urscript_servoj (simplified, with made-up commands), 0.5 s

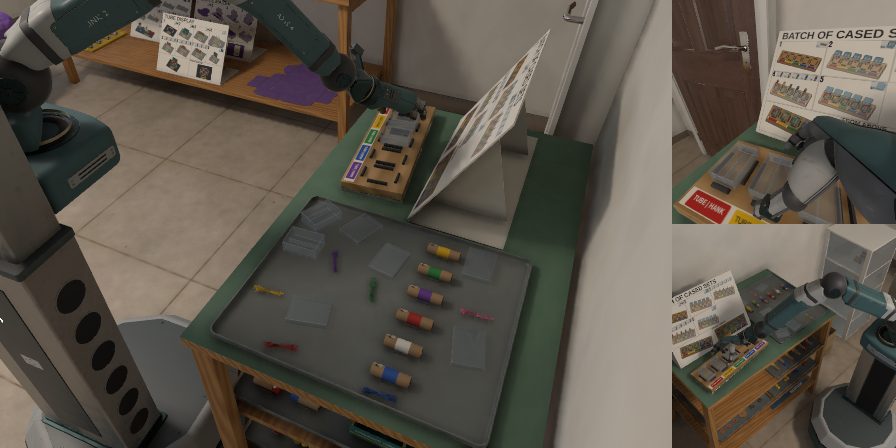R joints 47 57 83 -12 53, 593 -518 70, 63 3 -78, 6 -100 1, 56, tips 15 -2 124, 15 95 125, 6 43 74. Torso joints 627. Base. Camera -452 -772 694, 68 28 -68, 38 -93 0
servoj([0.8203, 0.9879, 1.4456, -0.2024, 0.9244])
rq_move(107)
set_thumb([0.015, -0.002, 0.124])
set_index([0.015, 0.095, 0.125])
set_middle([0.006, 0.043, 0.074])
set_torso([0.627])
set_base([0.000, 0.000, 0.0000])

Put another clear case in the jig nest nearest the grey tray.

servoj([0.9550, 0.7195, 1.8593, -0.2673, 0.7065])
rq_move(137)
set_thumb([0.015, 0.008, 0.124])
set_index([0.015, 0.088, 0.125])
set_middle([0.006, 0.043, 0.073])
set_base([0.000, 0.000, 0.0001])
